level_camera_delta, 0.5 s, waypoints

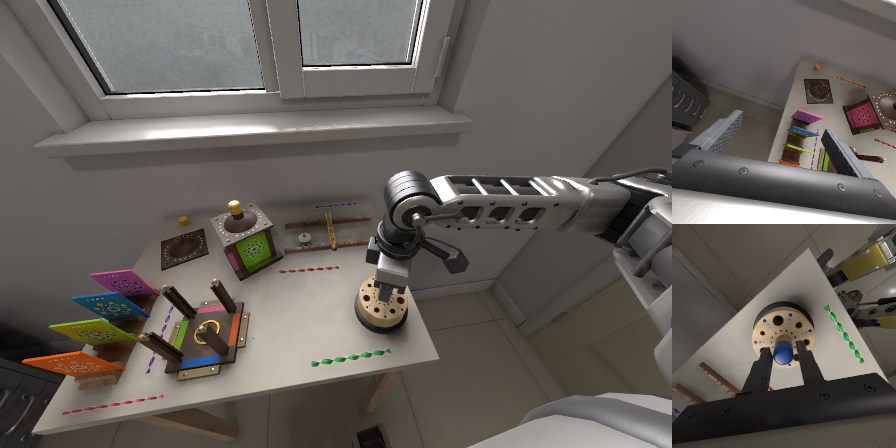R 97 385 237, 0 100 0, -29 0 -96, 34. L -495 218 151, -17 77 61, 96 0 27, 110. Base. Camera 473, 0 68 73, 100 0 0

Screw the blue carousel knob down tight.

R500500500500501500487 L500500500500500499500
